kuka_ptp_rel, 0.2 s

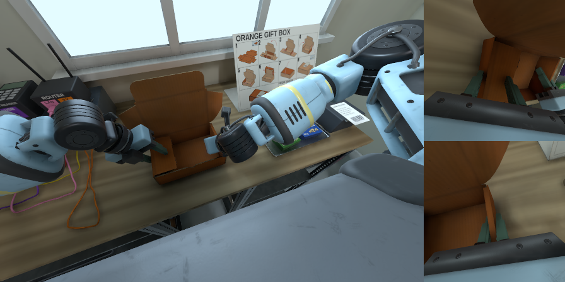R joints 129 33 -122 131 38 -74 111, 483 -134 27, 65 2 -76, 3 -100 0, 9. L joints 105 39 -80 118 79 -73 80, 459 72 67, 15 -37 -92, 1 -93 37, 48. Torso joints 400. Base. Head -18 53. Camera 184 -23 447, 57 -19 -80, -31 -95 0

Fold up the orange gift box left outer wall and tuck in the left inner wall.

R: PTP_REL {A1 0.01, A2 -0.06, A3 0.03, A4 0.02, A5 0.03, A6 -0.07, A7 0.03}
R: GRIP(0.1)
L: PTP_REL {A1 3.09, A2 -6.22, A3 -3.72, A4 -2.27, A5 -3.68, A6 -8.41, A7 4.10}
L: GRIP(47.7)
